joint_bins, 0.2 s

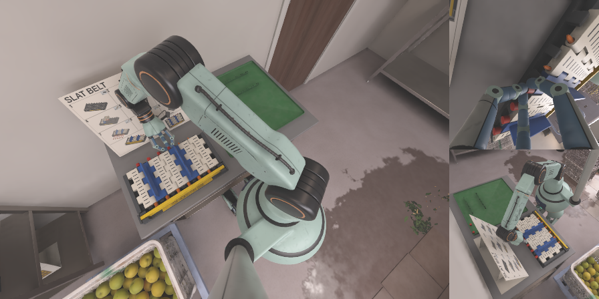R joints -24 51 75 8 75 -161, 405 243 836, -51 -1 -86, -86 -1 51, 4, tips 0 -2 143, 13 6 146, -14 6 146. Torso joints 258. Base. Head -34 68. Camera 21 178 1481, 32 -21 -92, -55 -83 0

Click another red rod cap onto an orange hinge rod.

128 128 127 128 128 128 6 128 125 129 138 131 133 118 132 133 128 128 128 128 128 128
